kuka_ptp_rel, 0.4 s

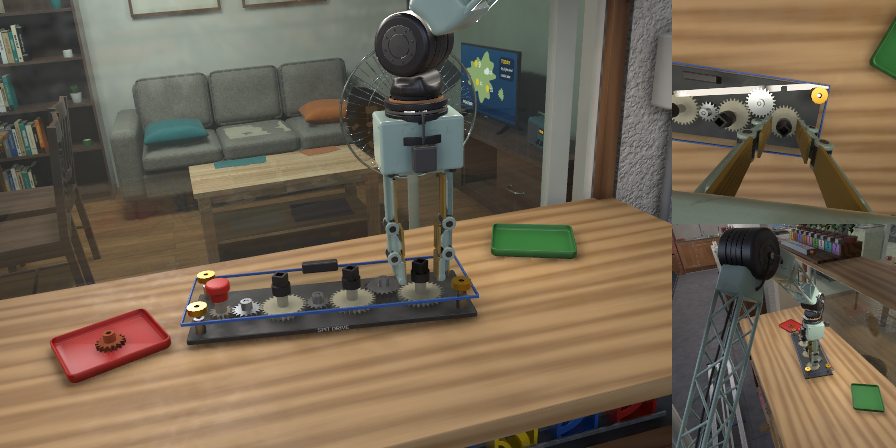R joints -40 31 101 0 47 51, 610 486 70, 0 0 -100, -19 -98 0, 48. Torso joints 13. Base. Camera -226 816 495, 91 -22 -36, -26 -96 -7

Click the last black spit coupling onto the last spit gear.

PTP_REL {A1 0.01, A2 -0.83, A3 -0.80, A4 0.01, A5 1.63, A6 -0.02}
GRIP(47.7)
